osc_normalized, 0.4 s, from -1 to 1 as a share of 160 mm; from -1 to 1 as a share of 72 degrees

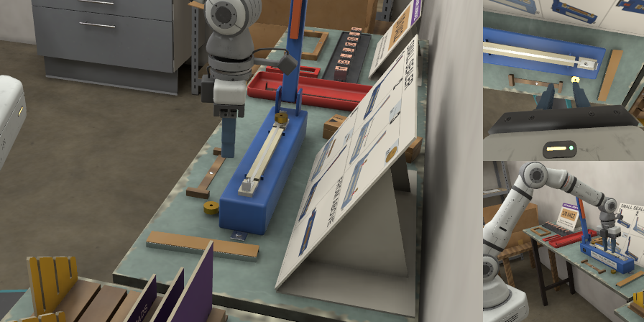R 589 -253 112, 0 1 -100, -11 -99 -1, 36. Base. Camera 506 -1198 592, 10 88 -47, 100 -9 4

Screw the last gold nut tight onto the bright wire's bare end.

[-0.097, -0.154, -0.244, 0.006, 0.003, -0.134, 0.34, 0.000, 0.000, 0.000]
